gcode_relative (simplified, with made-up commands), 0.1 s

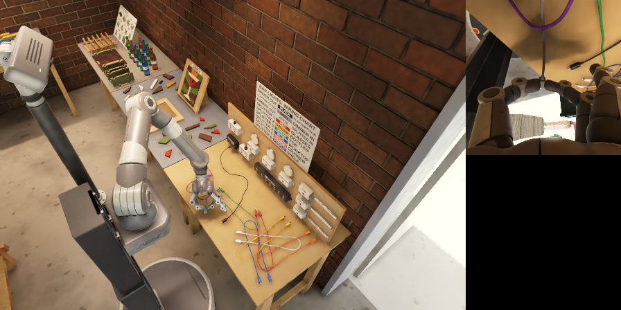R 380 73 920, -19 -43 -88, 84 -54 8, 5, tips 0 -17 158, 30 95 176, 0 11 160, -30 102 173. Base. Camera 19 -713 2280, 38 56 -74, 83 -56 0

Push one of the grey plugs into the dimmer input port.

G91 G1 X3.9 Y6.5 Z26.3 A-0.8 B1.6 C2.1 S0.0
M100 (thumb) 0.0 1.0 -1.0
M100 (middle) 0.0 -3.0 -2.0
M100 (ring) 0.0 -2.0 0.5
